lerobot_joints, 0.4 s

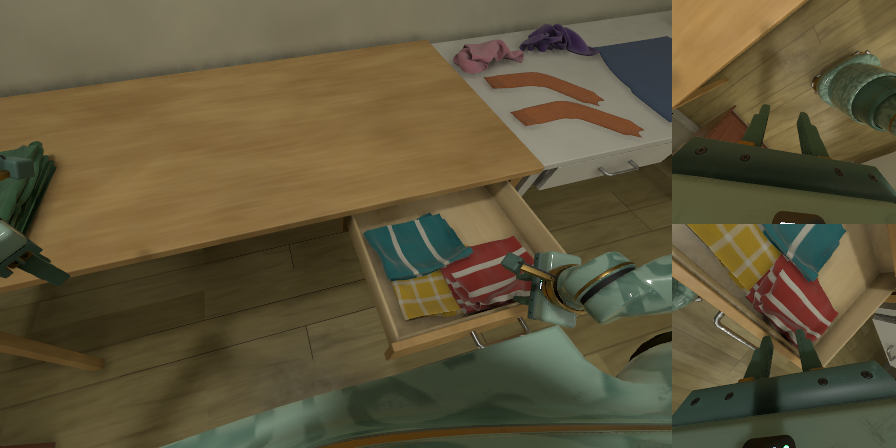R joints 14 96 -70 138 28 -63 39, 236 -423 854, 32 -19 -93, 80 -46 38, 33. L joints 80 69 -81 112 116 -106 31, 418 351 992, 0 1 -100, -71 -71 0, 39. Torso joints 370. Base. Head -15 56. Camera 123 -18 1395, 54 -14 -83, -26 -97 0
{"right_j1.pos": 13.8, "right_j2.pos": 95.6, "right_j3.pos": -70.1, "right_j4.pos": 137.6, "right_j5.pos": 28.2, "right_j6.pos": -63.0, "right_j7.pos": 38.9, "right_grip.pos": 30, "left_j1.pos": 80.2, "left_j2.pos": 69.4, "left_j3.pos": -81.0, "left_j4.pos": 112.4, "left_j5.pos": 116.2, "left_j6.pos": -105.7, "left_j7.pos": 31.1, "left_grip.pos": 36, "t1.pos": 370.4, "forward.pos": 0.0, "left.pos": 0.0, "turn_left.pos": 0.0, "pan.pos": -15.0, "tilt.pos": 56.0}

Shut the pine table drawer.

{"right_j1.pos": 5.6, "right_j2.pos": 97.3, "right_j3.pos": -84.4, "right_j4.pos": 135.1, "right_j5.pos": -14.2, "right_j6.pos": -60.2, "right_j7.pos": 54.3, "right_grip.pos": 30, "left_j1.pos": 80.2, "left_j2.pos": 69.4, "left_j3.pos": -81.0, "left_j4.pos": 112.4, "left_j5.pos": 116.2, "left_j6.pos": -105.7, "left_j7.pos": 31.1, "left_grip.pos": 36, "t1.pos": 370.3, "forward.pos": -0.1, "left.pos": 0.0, "turn_left.pos": 0.0, "pan.pos": -15.0, "tilt.pos": 56.0}
